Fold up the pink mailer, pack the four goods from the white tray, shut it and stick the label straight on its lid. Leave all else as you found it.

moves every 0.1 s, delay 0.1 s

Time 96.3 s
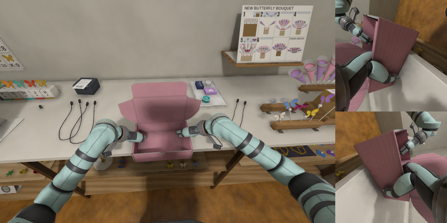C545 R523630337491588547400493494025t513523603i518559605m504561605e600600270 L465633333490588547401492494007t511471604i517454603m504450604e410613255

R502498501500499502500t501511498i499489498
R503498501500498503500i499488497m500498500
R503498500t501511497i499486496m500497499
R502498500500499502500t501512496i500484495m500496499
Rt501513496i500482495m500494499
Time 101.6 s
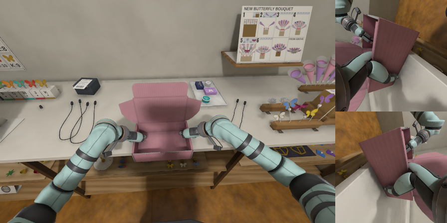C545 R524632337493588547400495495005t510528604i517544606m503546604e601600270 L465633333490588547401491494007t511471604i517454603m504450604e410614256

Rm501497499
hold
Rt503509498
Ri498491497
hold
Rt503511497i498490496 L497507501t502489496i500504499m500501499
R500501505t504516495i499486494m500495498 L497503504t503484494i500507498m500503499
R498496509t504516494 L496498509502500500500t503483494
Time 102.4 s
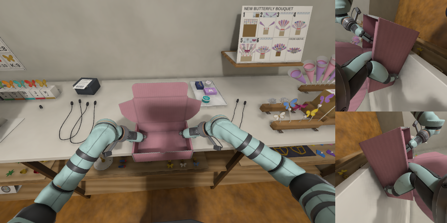C545 R524632337493588547400495495005t510528604i517544606m504546605e601600270 L465633333490588547401491494006t511471604i517454603m504451604e410613256

R496494517i498486494 L494496516i499509497
R494494521t502517494 L493495521t502484494i499511496m500503499e504494511
R493494521 L492494521e505493513
R494494520 L493494519
R496496512 L496496511
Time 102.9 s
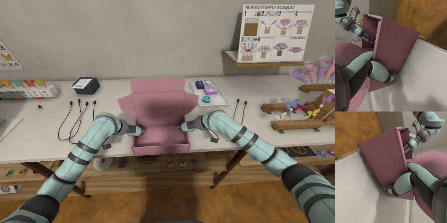C545 R522630345493588546400495495004t510528604i514544606m504546605e597598274 L463631341489587548401491494005t513469604i518452605m504452604e412611259

hold
R500498500
L500498499
Lt501484494i499512495m500503499
B505495507
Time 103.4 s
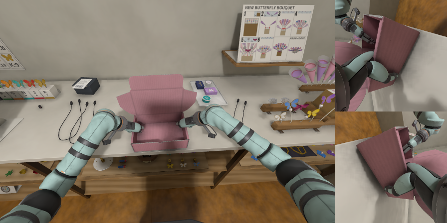C545 R521629349493588547400495495004t510528604i514544606m504546605e594597277 L462630344490587549401492494005t513469604i518452605m504452604e412609262

Ri502485493 B514487519
R502501501 B524478532
B533470544
Rt501517494i497487494 B540464553
L501500501 B543461557
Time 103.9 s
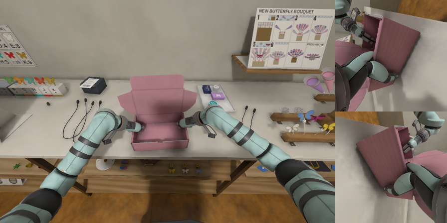C545 R521629350494588547400495495004t512528604i520544606m504545605e595597279 L462630346490587549401492494005t512469604i518452605m504452604e413609264

R500498499500499500500 B544461558
Rt503516494i502485494m500495497 B542463556
B538467550
B530474539
R498498497i496487494 B520482527
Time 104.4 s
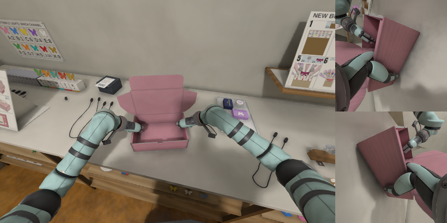C545 R521629349493588547400495494004t512528604i521544606m504546604e593597277 L461631344489587548401491494004t512469604i518452605m504452604e411609261

Lt500485494i499513495 B509491513
hold
hold
hold
hold
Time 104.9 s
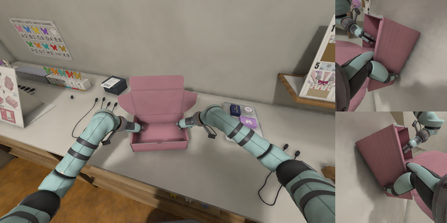C545 R521629348493588547400495495004t513528604i523543606m504545604e595597277 L462630344490587549401492494004t512469604i518452605m504452604e412609262

hold
Rt499517494i493486494
hold
hold
hold
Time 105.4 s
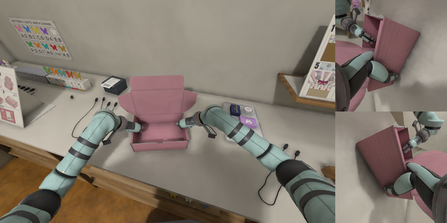C545 R521629349493588547400495495004t512528604i518544606m504545604e594597277 L462631344490587548401492494004t512469604i518452605m504452604e412609262

R502497495500506500500 L503496507499505500500
R504495492500512501500 L506494515498511500500
R506497491500514501500 L508495518499514500500
R506500491500514500500 L509499519500514500500
R505502491500513500500 L510501519500513500500
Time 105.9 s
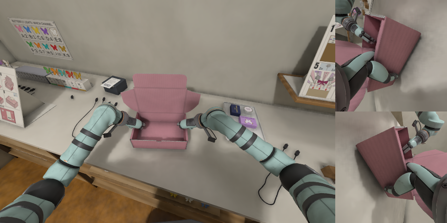C545 R523628346499588547401494509004t510528604i516544606m504545604e597599274 L464630350496588548401492507005t512470604i518453605m504453604e414605269

R504502492500513500500 L509502517500512500500
R503503493500510500500 L508503513501510500500
R502505495500506499500i500487494m500496498 L506504508501507500500
R501504497500503499500 L503503503
R500503498 L500502500
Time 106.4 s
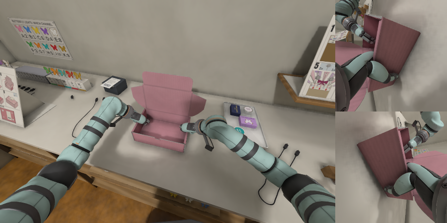C545 R525631343509588546404495529004t510527604i516543606m503545604e597603268 L469632358506588548404492527005t512470604i518453605m504453604e422598278

hold
R499500499
hold
hold
R501499499t502509497i502493497m500498499 L500498500498500493500t500492498i500506498m500501500
R503498498t501500500i500499500m500499500 L500496501496499487500t500499500i500501500m500501500
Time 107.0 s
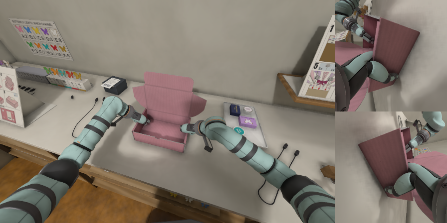C545 R525632343510588546405495530004t509527604i514544605m503545604e596604269 L469632359506588547404492528005t512470604i517454605m504453604e422598279

R503498499t500499500i499501500m500501500 L499496500498499490500t500501500i500499500m500499500
R502498499t500498500i499501500m500502500 Li500498500m500498500
R502496499t499498500i499501499m500502499 L499496498t500501500i500497500m500497500
R501493499500500500500t500497500i499505500m500503500 L499493498499500500500t500502500i500497500m500497500
R500486497497499502500t501492500i500514498m500509500 L498486498496501500500t500508500i500489500m500491500
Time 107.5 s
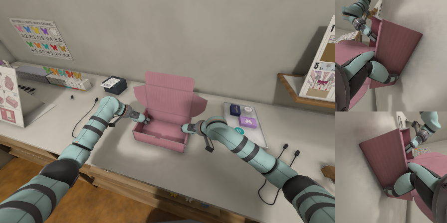C545 R527631342510588546405495530009t509525604i514545606m503547604e597603268 L470631359516588544404504527009t512472604i518451605m504450604e423598279

R500479496493498504500t502488500i502523497m500515501 L498479496492501500500t501513500i499482500m500484501
R499476495488499507500t503484501i502522498m500518501 L498476494487501500500t501517500i500481500m500483501
R498476494485499509500t502482501i503520500m500519501 L498477493483501500500t501519500i500482500m500482501
R498477493484499510500t502481500i502516501m500518500 L498477493481501499500t500518500i500485500m500484500
R498478492484499510500t501482499i502516501m501518500e502488509 L498477492481501499500
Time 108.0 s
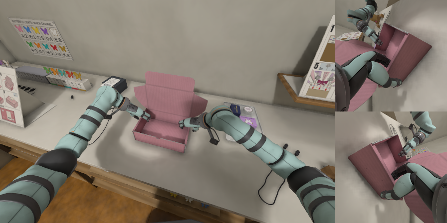C545 R526622340500595531405491529048t512508605i515570605m503568605e600596273 L469622357516595526404509527048t513490605i518429605m504430605e422590284

R498478492484499510500t501486498i501512500m501515500e500490509 L498477492482501500500
R503478493486499508500t500493499i501508499 L496479492483499500500
R525482493497502498500 L489485488490488498500
R548486493508505487500 L482491482497475497500
R557491494512506484500t500501500 L478494477501469497500
